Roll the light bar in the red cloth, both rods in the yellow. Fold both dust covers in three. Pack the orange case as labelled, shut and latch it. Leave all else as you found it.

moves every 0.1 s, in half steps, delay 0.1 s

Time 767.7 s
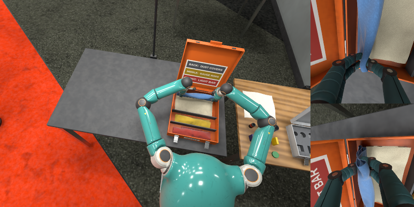C563 R622757399506595531482531407000t500491646i512504647m488505646e674712332 L564757408506595530482530406000t500511646i512495648m488494647e493717361

R497516483488500503500 L497514483488500503500
R496516481487500501500 L497516483488500503500
R496516481487500501500 L496516481487500501500
R496516481488500503500 L496518481485500502500
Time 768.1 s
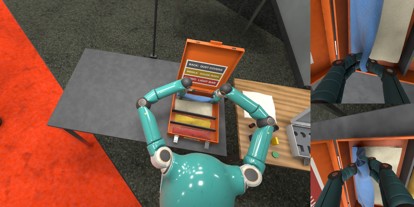C563 R621760395504597522482523404000t500491646i512504647m488505646e674714332 L563760404504598522482522404000t500511646i512495648m488494647e493718361

R497516483486500504500 L496518481486500504500
R497518483485500502500 L499518482486500504500
R497516483485500502500 L497516483485500502500
R498516485486500504500 L498514485487500501500m500523487
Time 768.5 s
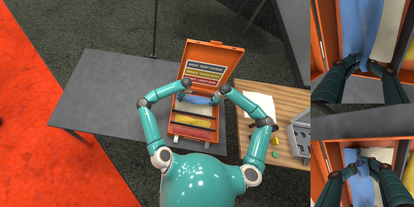C563 R620764391502599512481512403000t500491646i512504647m488505646e673716333 L562764400502599512482512402000t500511646i512495648m488494647e494720361

R497514488488500503500 L498514485488500503500
R497514488488500503500 L497514488486500504500
R496514486485500502500 L497516488485500502500
R497514488485500502500 L497514488485500502500
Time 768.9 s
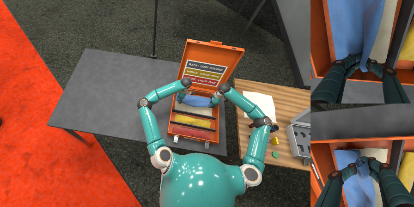C563 R620768387500600501481501402000t500491646i512504647m488505646e672719334 L561768397500600500482500402000t500511646i512495648m488495647e496722362

R497514488486500504500 L497514488485500502500
R497514488486500504500 L500514488485500502500
R498514489483500503500 L498514489485500502500
R499510494 L499510494489500502500
